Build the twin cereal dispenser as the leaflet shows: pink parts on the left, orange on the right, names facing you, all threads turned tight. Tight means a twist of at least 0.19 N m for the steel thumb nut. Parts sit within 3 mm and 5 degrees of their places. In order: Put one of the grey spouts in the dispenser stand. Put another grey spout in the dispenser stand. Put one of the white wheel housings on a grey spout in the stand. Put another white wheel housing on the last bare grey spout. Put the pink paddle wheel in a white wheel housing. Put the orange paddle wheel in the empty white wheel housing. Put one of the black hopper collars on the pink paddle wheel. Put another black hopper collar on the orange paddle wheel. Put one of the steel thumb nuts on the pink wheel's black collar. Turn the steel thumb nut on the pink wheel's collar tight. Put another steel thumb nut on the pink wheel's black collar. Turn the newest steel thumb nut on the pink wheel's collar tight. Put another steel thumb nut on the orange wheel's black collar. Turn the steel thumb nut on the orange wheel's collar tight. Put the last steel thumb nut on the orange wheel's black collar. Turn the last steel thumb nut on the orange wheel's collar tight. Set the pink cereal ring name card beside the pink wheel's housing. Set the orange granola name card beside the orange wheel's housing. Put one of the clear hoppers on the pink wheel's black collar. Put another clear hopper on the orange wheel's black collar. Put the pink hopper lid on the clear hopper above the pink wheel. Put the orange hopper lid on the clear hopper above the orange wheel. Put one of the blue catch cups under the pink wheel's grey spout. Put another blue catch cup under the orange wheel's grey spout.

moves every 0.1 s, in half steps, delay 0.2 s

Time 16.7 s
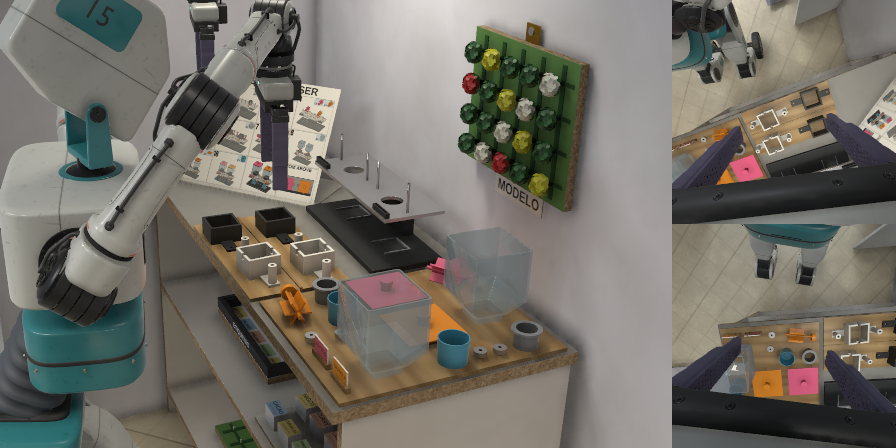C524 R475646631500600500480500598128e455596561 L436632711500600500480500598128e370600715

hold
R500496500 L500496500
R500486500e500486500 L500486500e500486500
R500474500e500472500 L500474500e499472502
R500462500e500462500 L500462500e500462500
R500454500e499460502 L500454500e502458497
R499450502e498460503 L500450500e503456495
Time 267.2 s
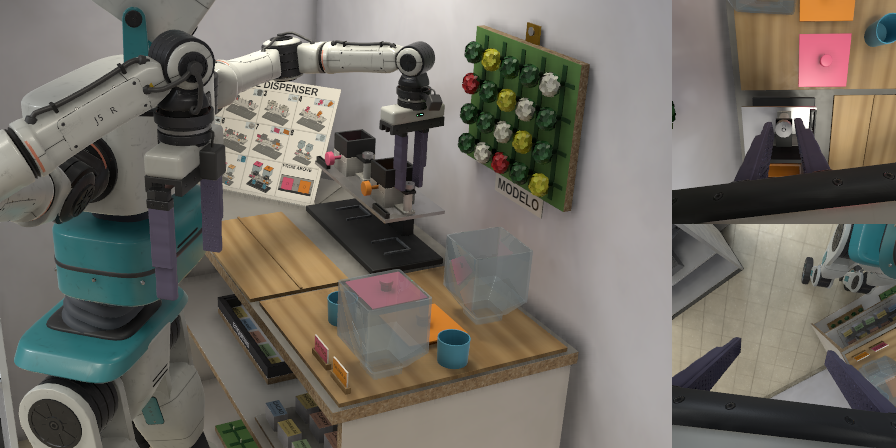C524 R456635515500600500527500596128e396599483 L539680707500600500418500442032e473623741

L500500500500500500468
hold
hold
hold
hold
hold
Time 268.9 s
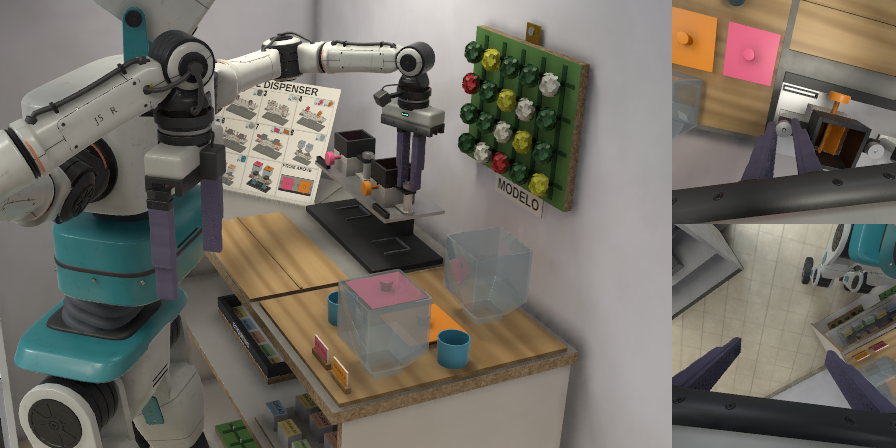C524 R456635515500600500527500596128e396599483 L539681707500600500435500576022e473622741

L500500500500600500500
L500500500500602500500
Re500500500 L501500498500602500500e500494500
L501500498500602500500
L501500498500602500500
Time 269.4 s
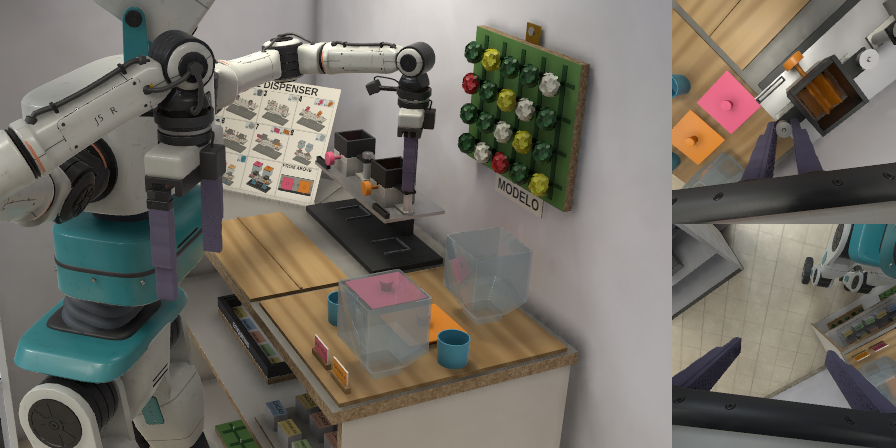C524 R456635515500600500527500596128e396599483 L539681707500600500527500596022e473623741

L501500498498602499500
L501500498498602499500
L501500498500602500500
L501500498500602500500
L501500498500600500500
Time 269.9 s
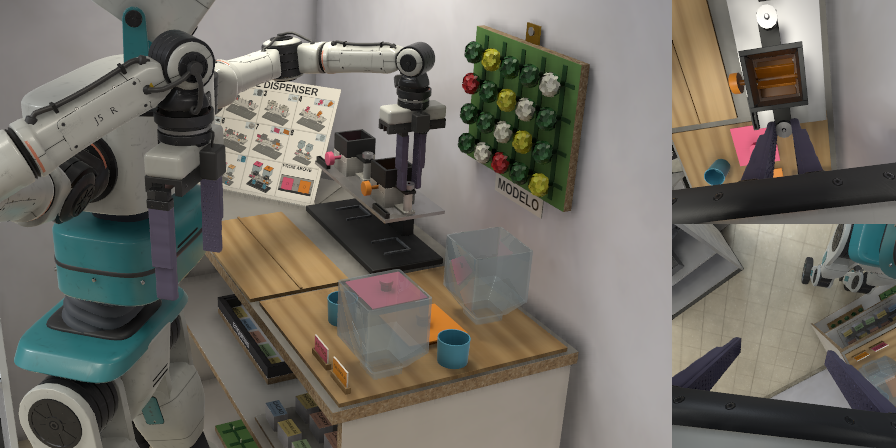C524 R456635515500600500527500596128e396599483 L539681707500600500595500531022e473623741

L501500498500600500500
L501500498500602500500
L501500498500596500510e499494502
L501500498500558500500
L500500500500520500500
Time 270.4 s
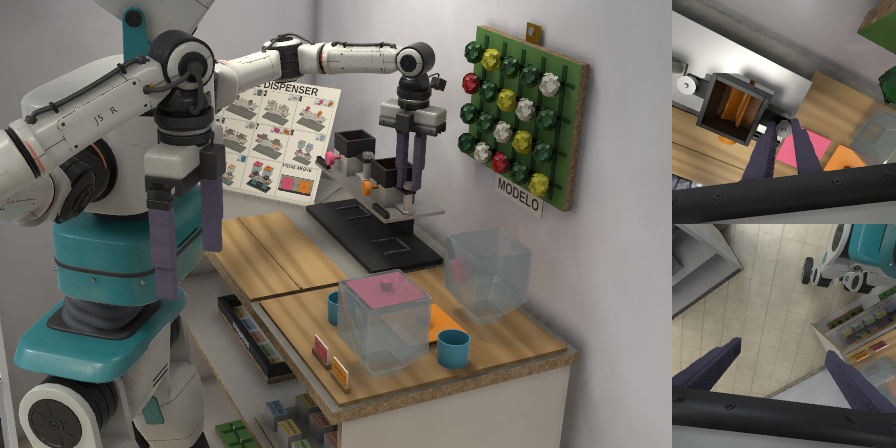C524 R456635515500600500527500596128e396599483 L539681707500600500579500439022e473623741

hold
L500500500
hold
L500500500500492500500
L500500500500456500500
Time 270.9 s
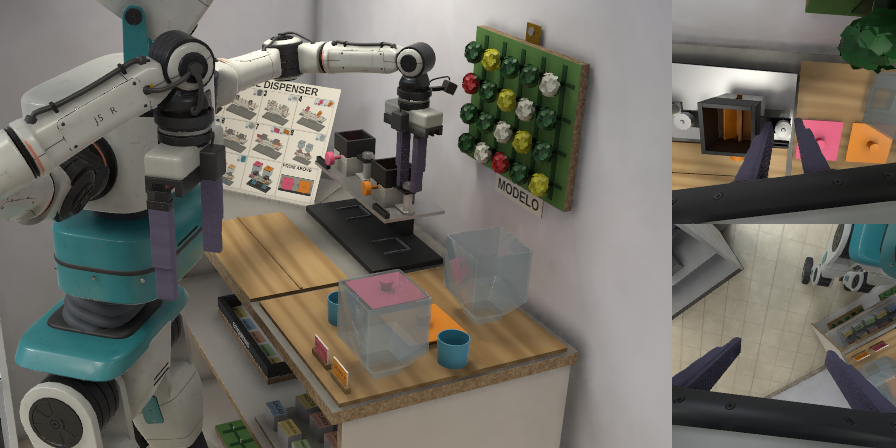C524 R456635515500600500527500596128e395599483 L540681707500600500560500420032e473622741

L500500500500418500500
L500500500500400500500
L500500500500398500500
L500500500500398500500
L500500500500398500500
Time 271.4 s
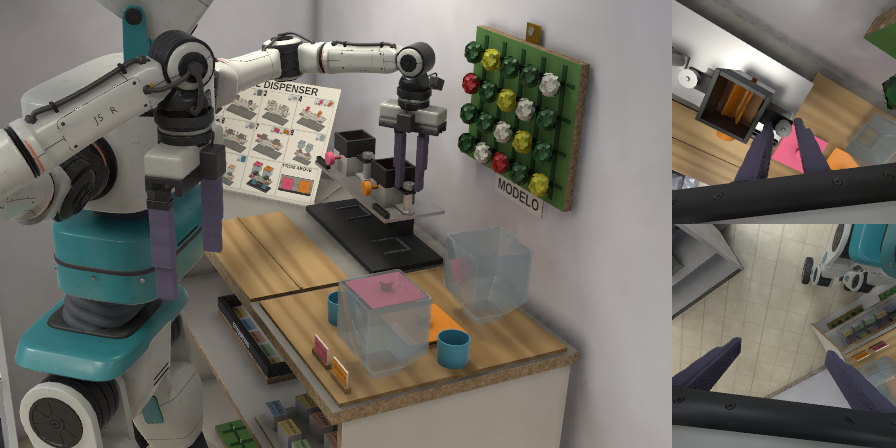C524 R456635515500600500527500596128e395599483 L540681707500600500592500461032e473623741

L500500500500398500500
L500500500500400500500
Re499500502 L500500500500400500500e500494500
L500500500499398502500
L499498502500398500500
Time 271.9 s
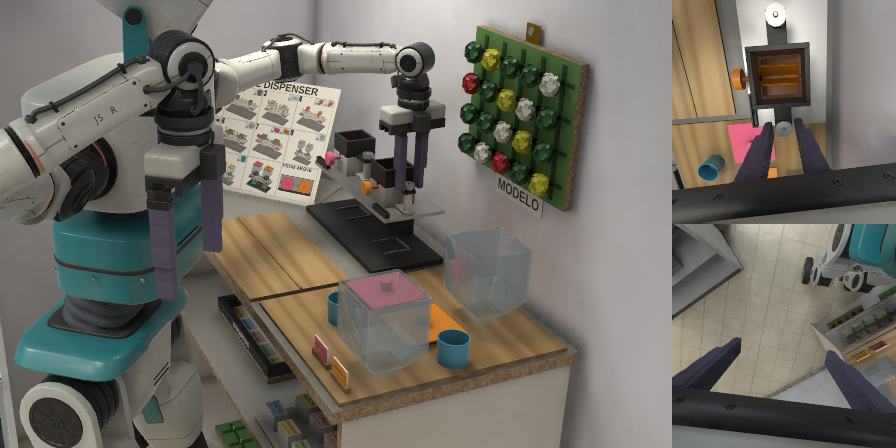C524 R456635515500600500527500596128e395599483 L540681707500600500583500555032e473623741

L499500502500398500500
L500500500500398500500
L500500500499400502500
L500502500500400500500
L500500500500398500500
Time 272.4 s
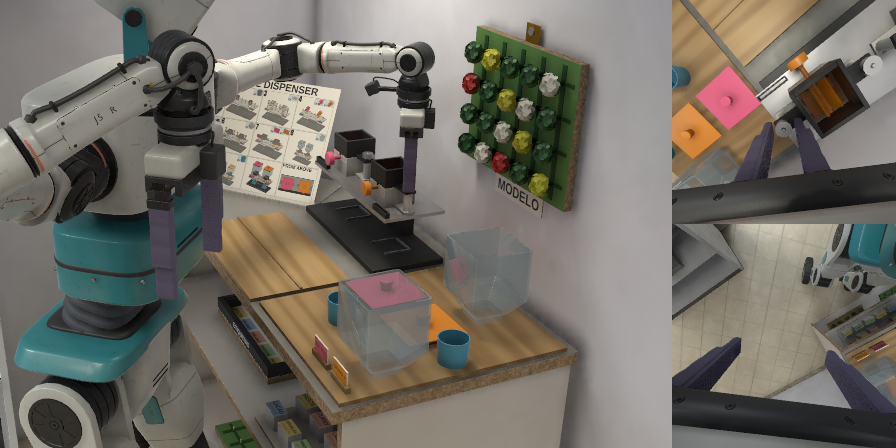C524 R456635515500600500527500596128e395599483 L539681707500600500500500600032e473623741

L500500500500398500500
Re502500501 L500500500500398500500e500494500
L500500500500398500500
L500498500500398500500
L498500499500400500500
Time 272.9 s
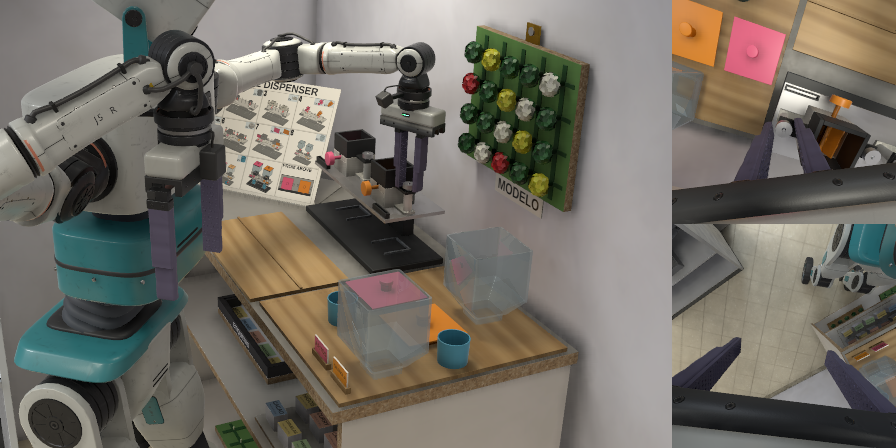C524 R456635515500600500527500596128e395599483 L539681707500600500417500556032e473622741

L501500498500400500500
L500502500500398500500
L500500500500406500500
L500500500500442500500
hold
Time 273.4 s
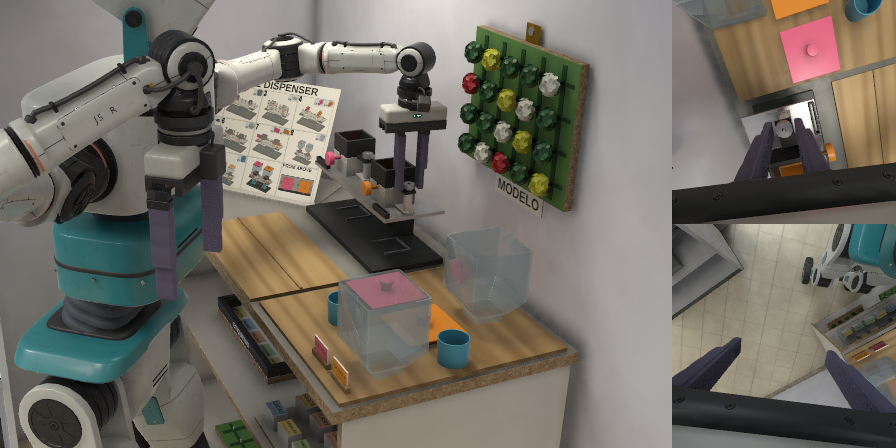C524 R456635515500600500527500596128e395599483 L539681707499600500407500462032e473623741

L500500500
L500500500500500500468
hold
hold
hold
hold
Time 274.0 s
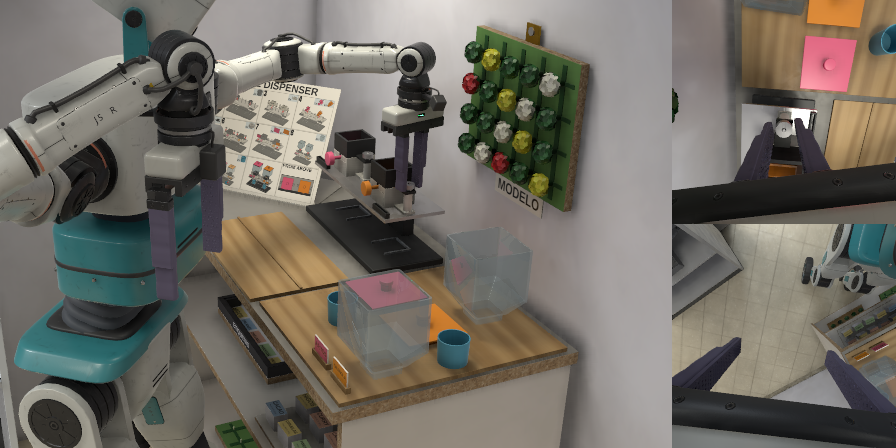C524 R456635515500600500527500596128e395599483 L539681707499600500420500439032e473623741

hold
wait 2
L500500500498542499500
L500500500498584499500
L500500500500598500500e499494502
Re504506498 L500500500500598500500
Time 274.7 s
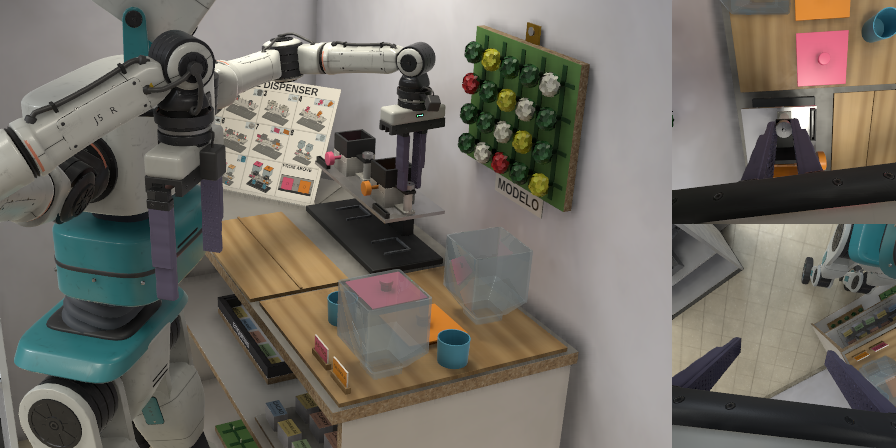C524 R456635515500600500527500596128e395599483 L539681707500600500409500459022e473623741

L500500500500598500500
L500500500500598500500
Re502498501 L500500500500598500500e499492502
L500500500500600500500
L500500500500600500500
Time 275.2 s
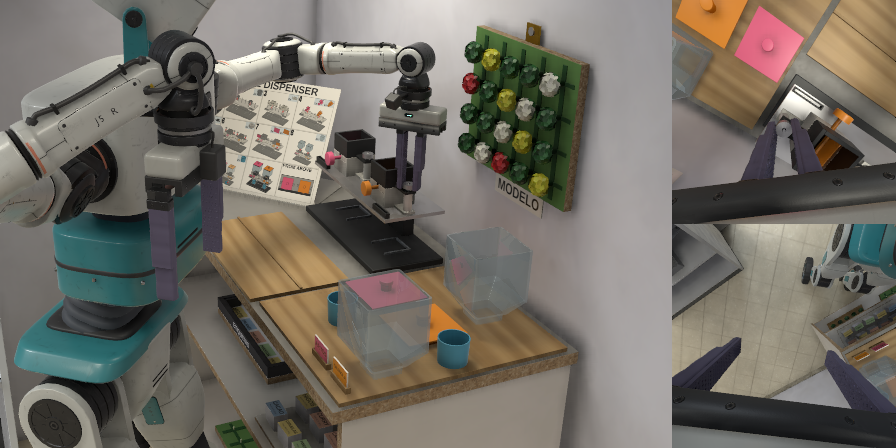C524 R456635515500600500527500596128e396600483 L539681707500600500414500550022e473623741

L500500500500598500500
L500500500500598500500
L500500500498598499500
L500500500498598499500
L500500500500598500500
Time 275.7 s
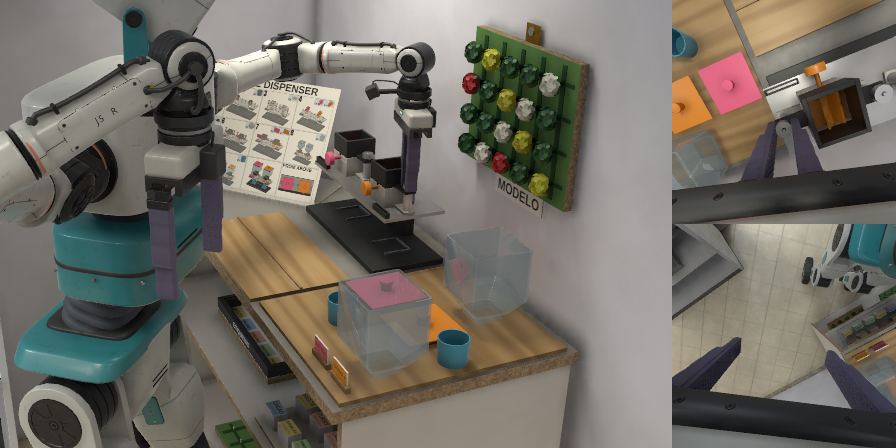C524 R456635515500600500527500596128e396600483 L539681707500600500491500600022e473622741

L501500498500600500500
L501500498500600500500
L500500500500600500500
L500500500500600500500e499494502
L500500500500602500500
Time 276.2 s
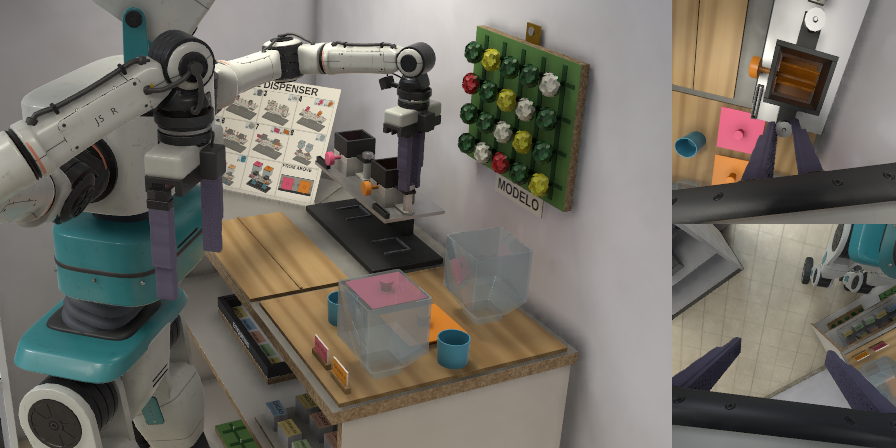C524 R456635515500600500527500596128e396600483 L539681707500600500575500566022e473623741

L500500500498602499500
L500500500498600499500
L500500500500594500500
L500500500500558500500
L500500500500522500500
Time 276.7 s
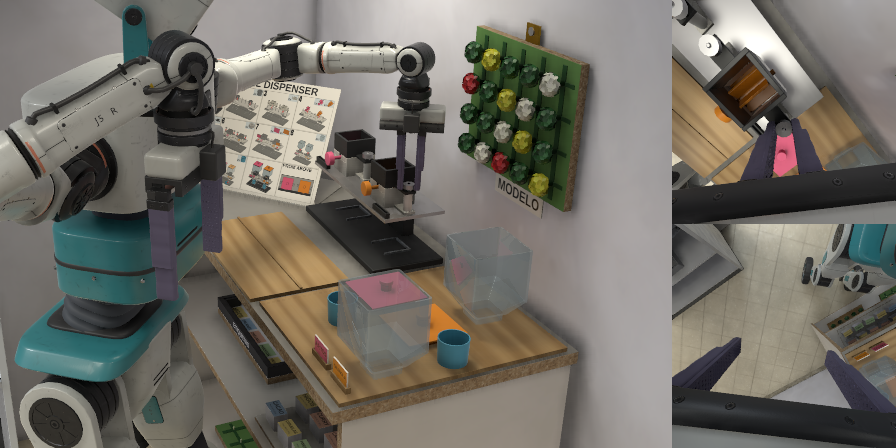C524 R456635515500600500527500596128e396599483 L539681707500600499598500478024e473622741

hold
hold
L500500500500500500510
L500500500500500500508
hold
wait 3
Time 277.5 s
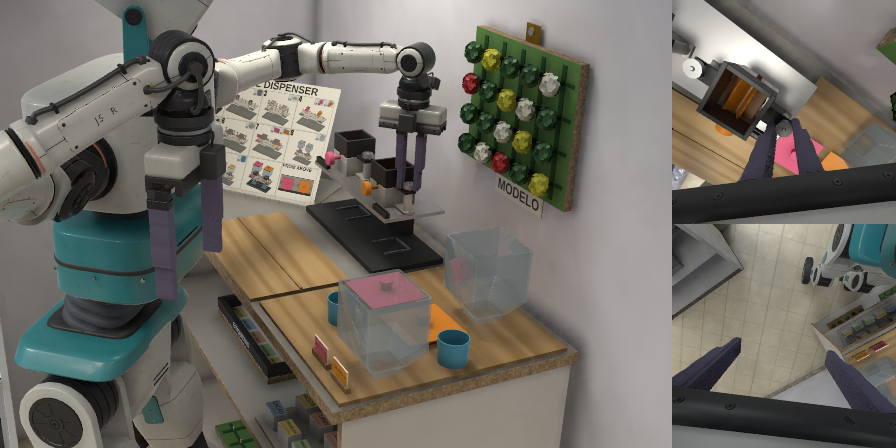C524 R456635515500600500527500596128e396599483 L539681707499600500592500462024e473623741

hold
hold
L500480500
L499460497
L493452484498496499500
L486454466497492501497
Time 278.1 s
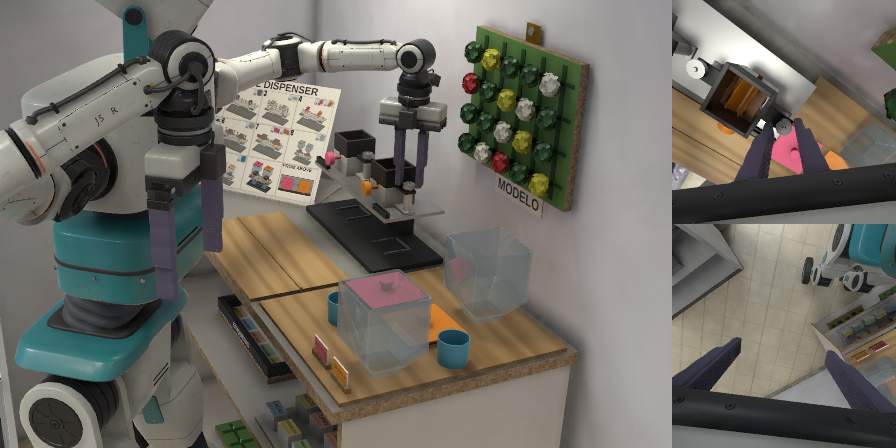C524 R456635515500600500527500596128e396599483 L539678707500600500592500462032e473622741

L473472440495486501500
Re499500502 L463490414492482502500e504492498
L457498404490480501500
L457498404490480501497
L457500404490480501500
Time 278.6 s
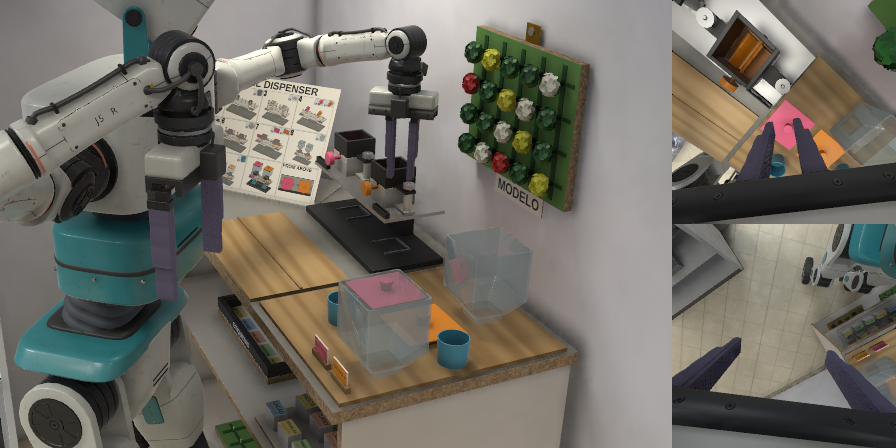C524 R456635515500600500527500596128e396599483 L533670691500600495596498473029e475621740

L458500402490480501500
L460500403488480500500
L460500403487480502496
L459500405489480503500e533492473
L459500405490480501500
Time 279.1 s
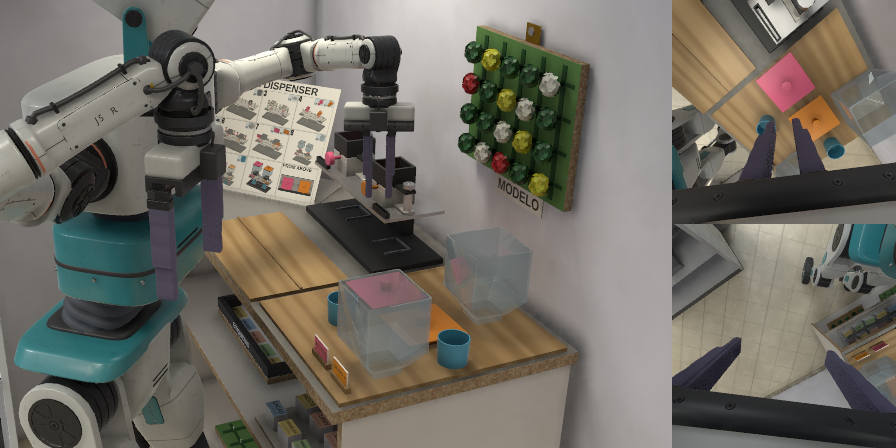C524 R456635515500600500527500596128e396599483 L521670664502599486600496493022e480621736

L458498402490478501500
L458500402490478501496
L459500405490480501500
L461500406488480500500
L462504405488480500500
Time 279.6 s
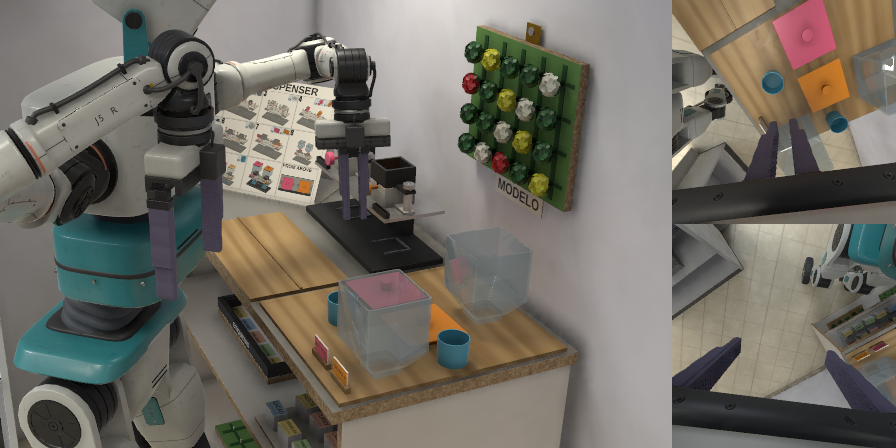C524 R456635515500600500527500596128e396600483 L509670638506598479599497513018e492619726

L461510406490480501497
L465530416490480501500
L471554429491482499500
Re501500498 L480578455493486500500e518534462
L490592478494488499500e505548484
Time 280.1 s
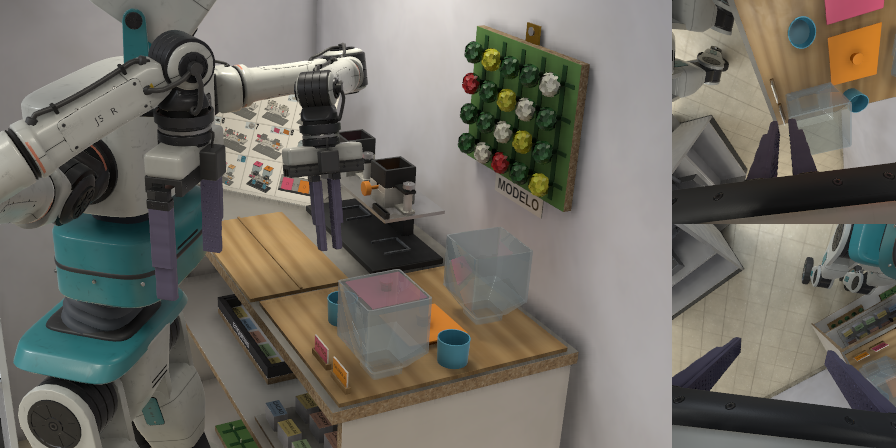C524 R456635515500600500527500596128e396600483 L498675613510595472595499532015e505619707

L498598492494492499500e496556500
L501594498496494500500e492550505
L503576502e491544506
L501554503498498499500e492532505
L501528503
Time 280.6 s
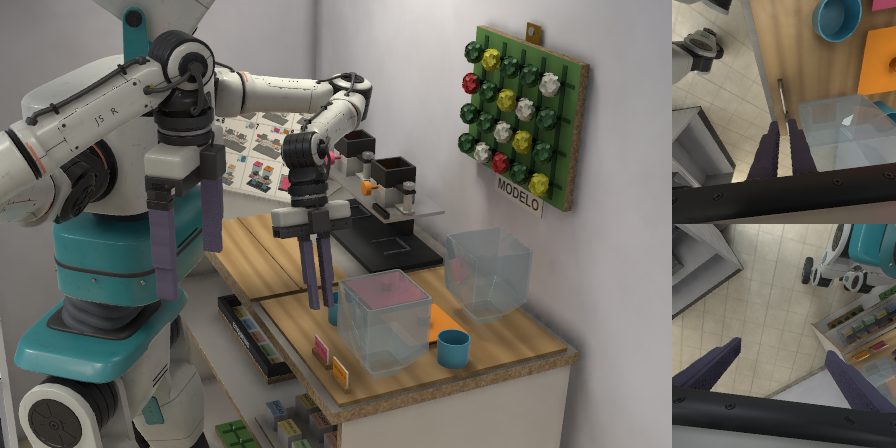C524 R456635515500600500527500596128e396600483 L496699607513594469592500540015e507632701

hold
hold
hold
L501520498
L501540498
L500548500
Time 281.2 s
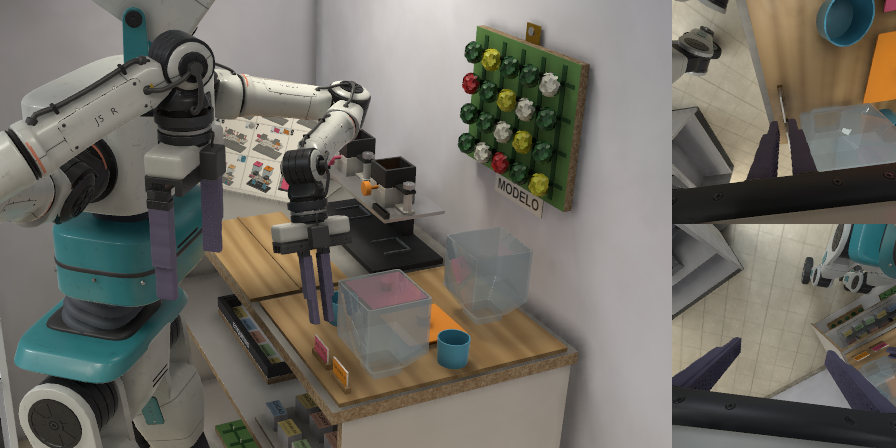C524 R456635515500600500527500596128e396600483 L496705608514594469591500541015e506636702

L502548501501498498500
L500542500
L500536500500500500500
L500522500
hold
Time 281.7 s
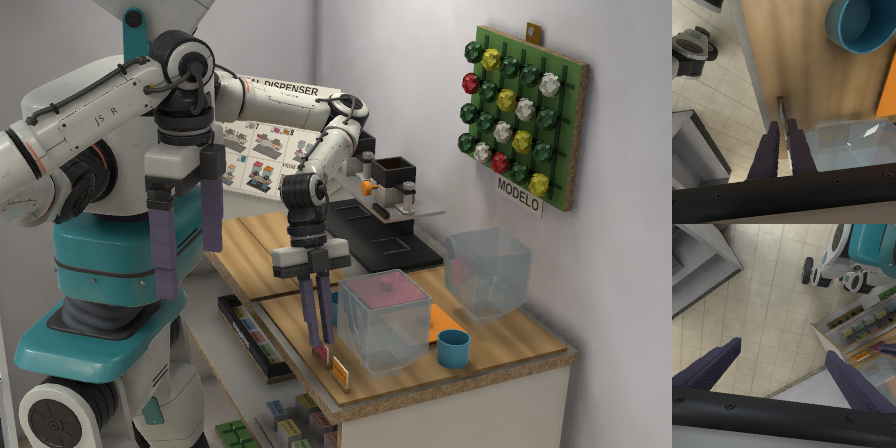C524 R456635515500600500527500596128e396600483 L497717608515594469591499542015e504643701

hold
L500498500500500500485
hold
hold
hold
hold
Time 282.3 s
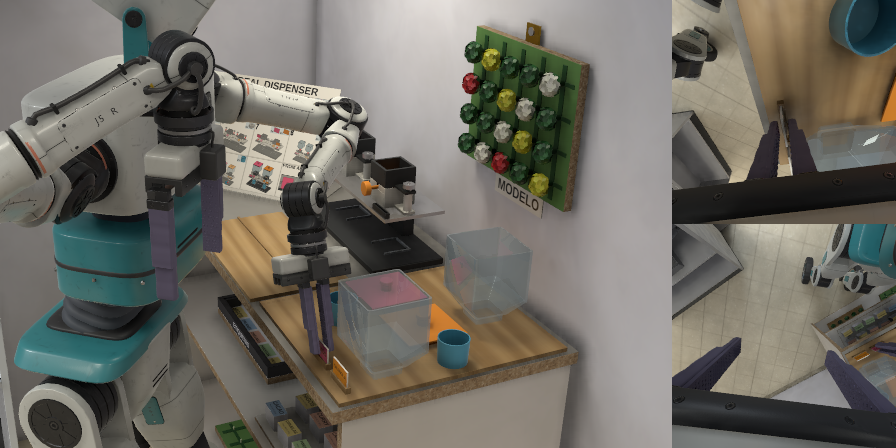C524 R456635515500600500527500596128e396600483 L497719607514594469591500541015e504644701

hold
hold
hold
L500476500
L500448500
L500422500e512454500
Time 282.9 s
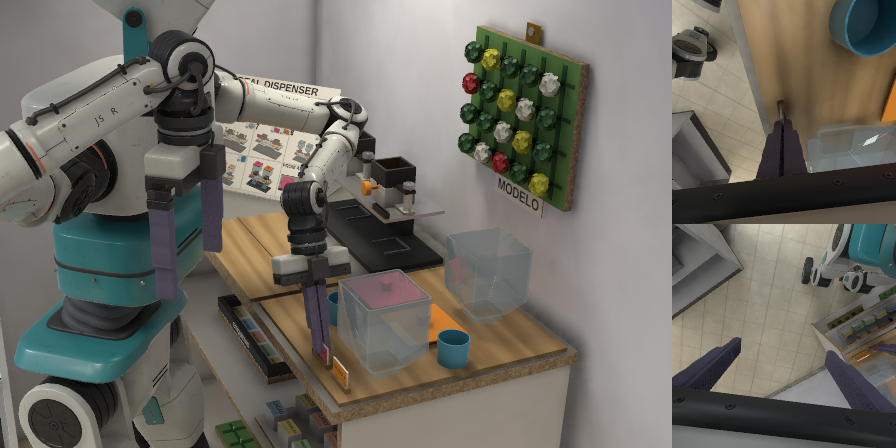C524 R456635515500600500527500596128e396600483 L497719608514594469591500541002e504644701

L500406500e513442501
L500398500
L500398500
L500398500
L500398504
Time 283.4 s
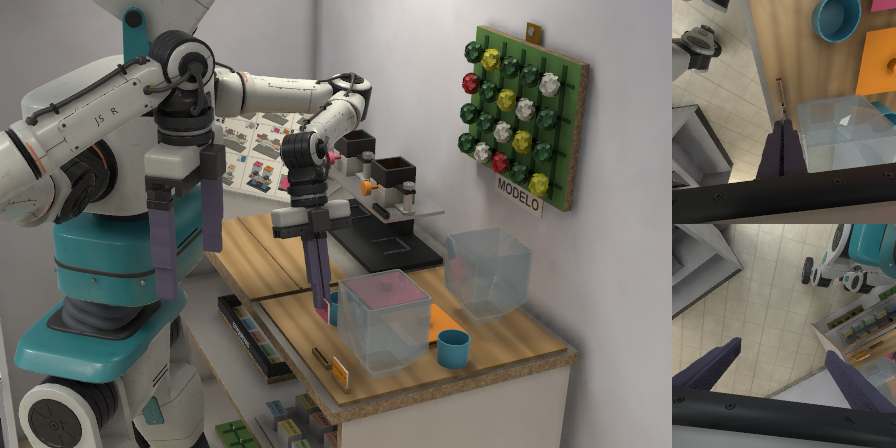C524 R456635515500600500527500596128e396600483 L497694608515594469591499541002e507632701

L504402521
L507412542
L511438567
L514464588e444488592
L517484599e427500605
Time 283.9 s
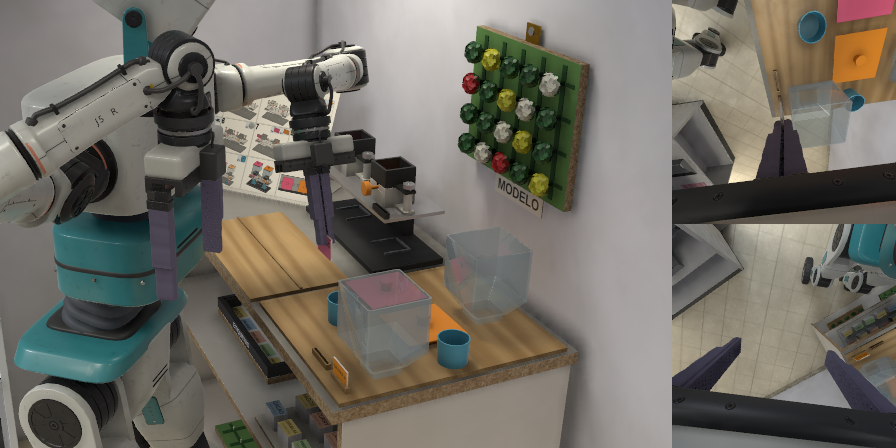C524 R456635515500600500527500596128e396600483 L498668614515594469591500541002e505618706

L517496604
L516502605
L515502603
L515500603
L517500604
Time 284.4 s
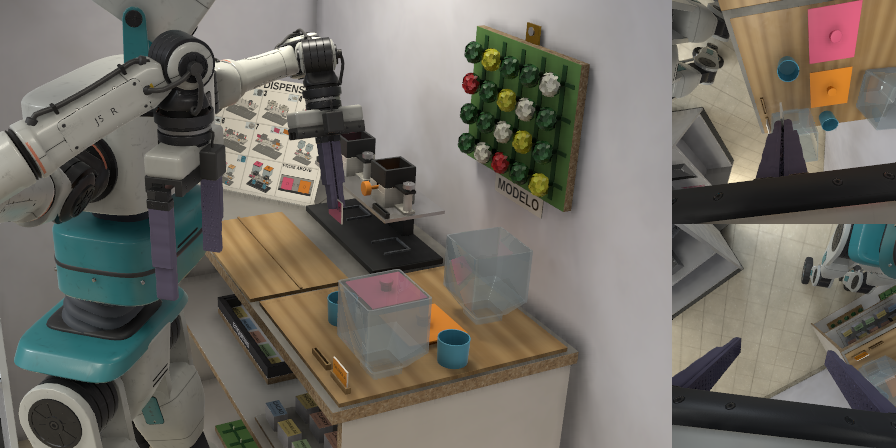C524 R456635515500600500527500596128e396600483 L502665642514594468591500541002e484619733

L517502604
L517502604
L517500604
L515500603e425504516
L513502602502502501500e435508510
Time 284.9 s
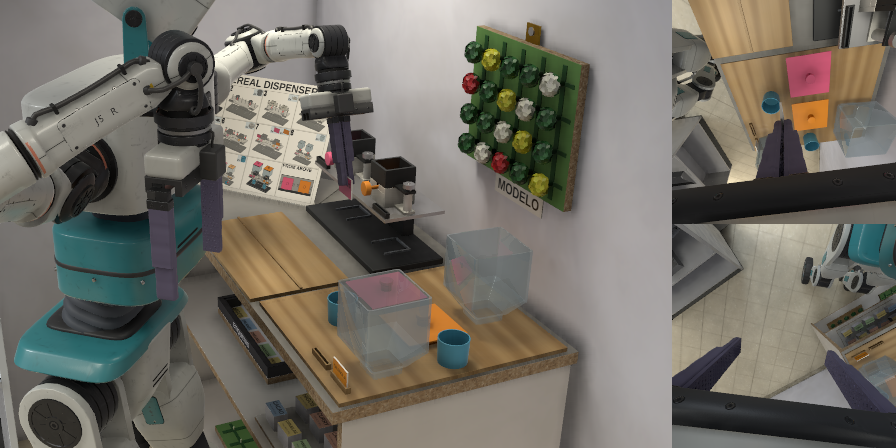C524 R456635515500600500527500596128e396600483 L507665671514594468591500541002e454620748

L511500602e446506505
L505500604e447504503
L498500604e451502501
L491500604e452504499
L485502603e457504497
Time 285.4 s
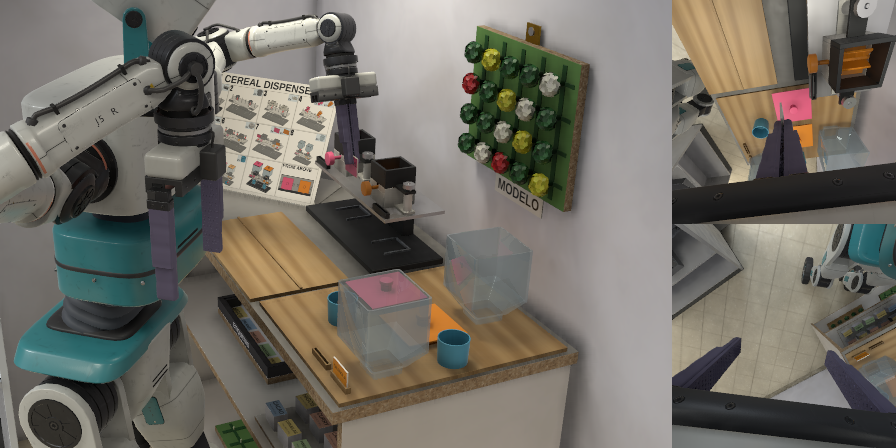C524 R456635515500600500527500596128e396600483 L510665700514594468592501540002e436622751

L481502601e464502497
L478500601e468502495
L478500601e476502497
L478500601e485502498
L477500600
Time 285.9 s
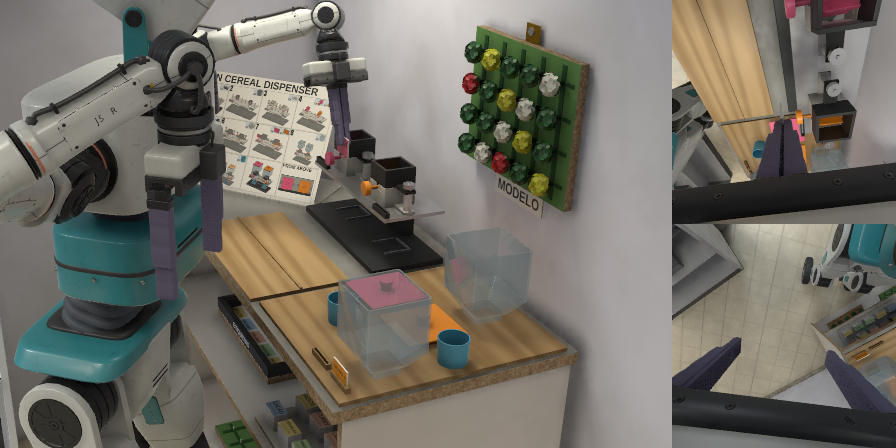C524 R456635515500600500527500596128e396600483 L505665729514594468592500540002e424622750

L477500600
L478502601e503484499
Re502498501 L478504601e511476502
L478510601503502499500
L480524595
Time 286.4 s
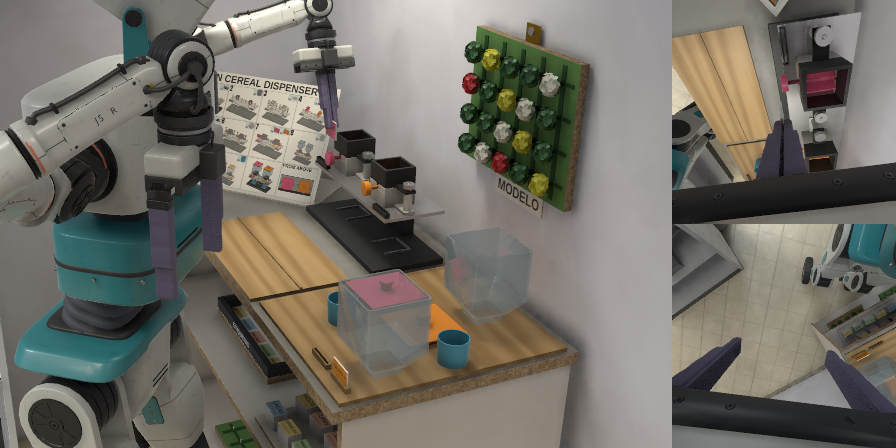C524 R456635515500600500527500596128e396600483 L499665757514594468592500540002e422621750

L487552567
L493574538
L500570516
L502552504
L502528501
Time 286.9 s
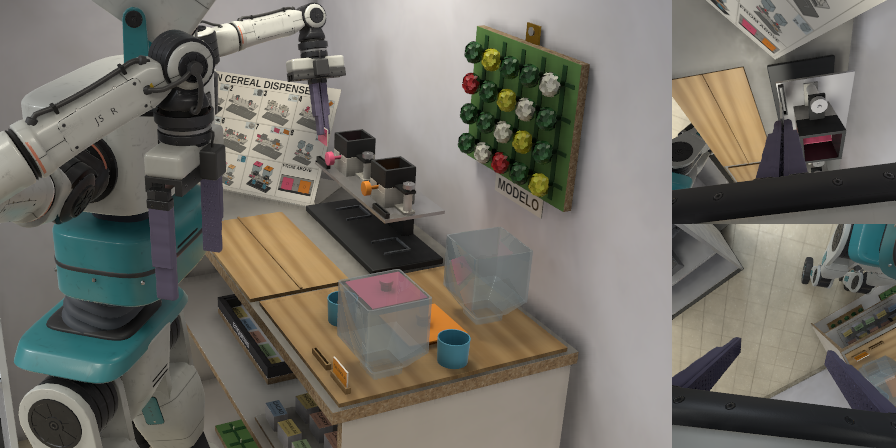C524 R456635515500600500527500596128e396600483 L494677776514594468592500539002e427620750

L500508500
hold
hold
L501510498
L503518499
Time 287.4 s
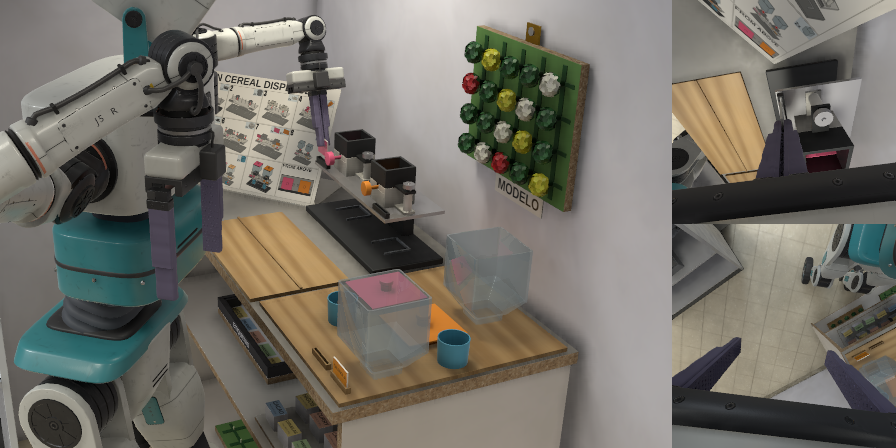C524 R456635515500600500527500596128e396600483 L495683776514594469592500540002e426621750

L503512499
hold
L500500500502500501500
hold
hold
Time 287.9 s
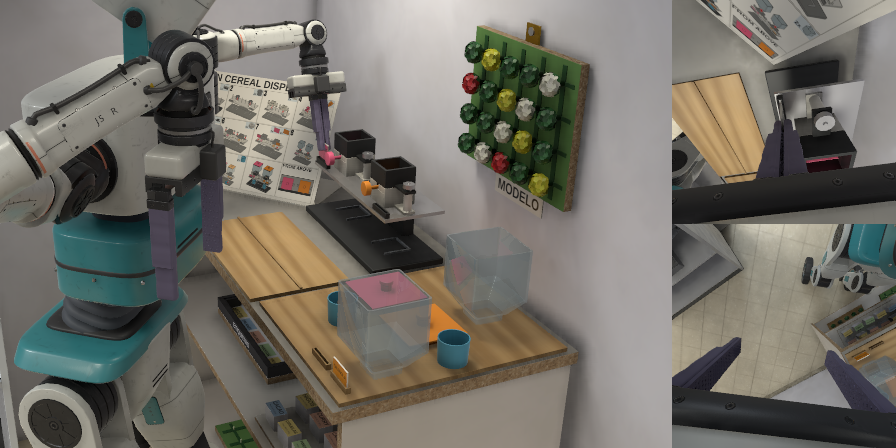C524 R456635515500600500527500596128e396600483 L495685776514594469592500539002e427622750

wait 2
L500508500
L500514500497498501500
L500518500
L498518499
L498512499
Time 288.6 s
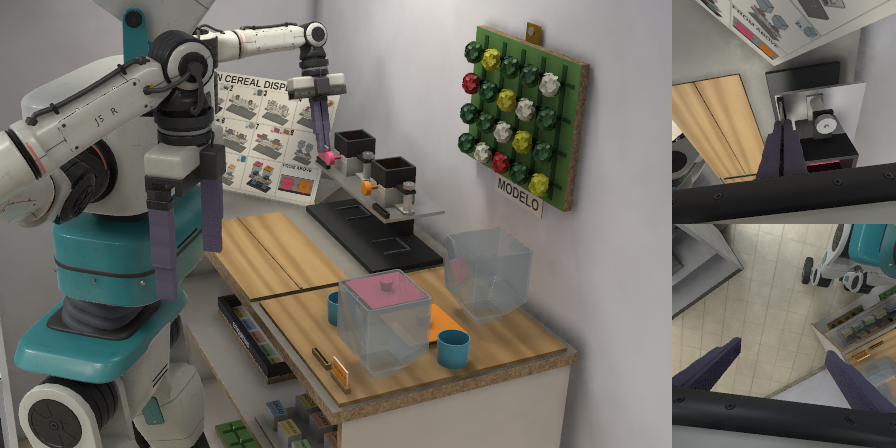C524 R456635515500600500527500596128e396600483 L495687776513594469592500540002e427622750

hold
hold
hold
L500502500500500500512
hold
hold
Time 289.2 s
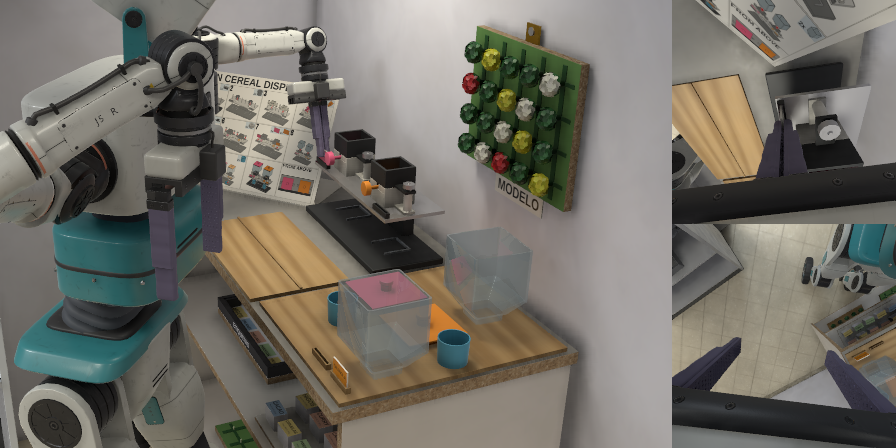C524 R456635515500600500527500596128e396600483 L495689776513594468592500540002e427622750

hold
hold
hold
L500480500
L500458500
L500446500
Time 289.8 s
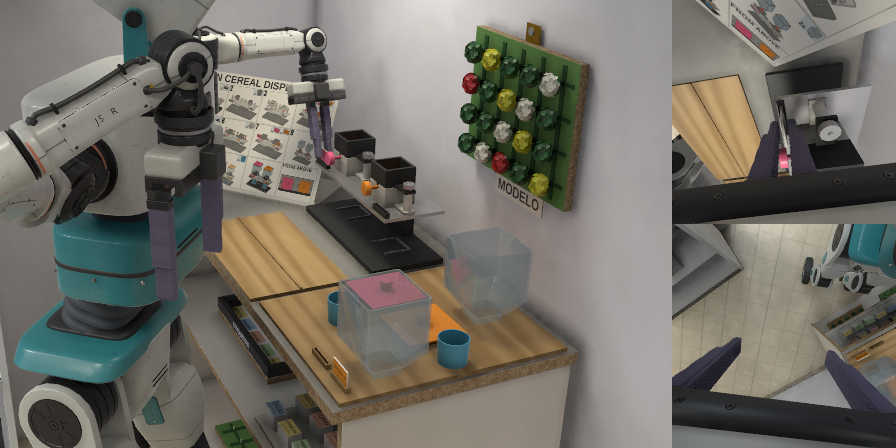C524 R456635515500600500527500596128e396600483 L495689776513594468592500540014e427623750

L499444495502500501500
L493456465505500503500
L484470434509498505500
L477488414511496504500
L478504405511498504500e441500485
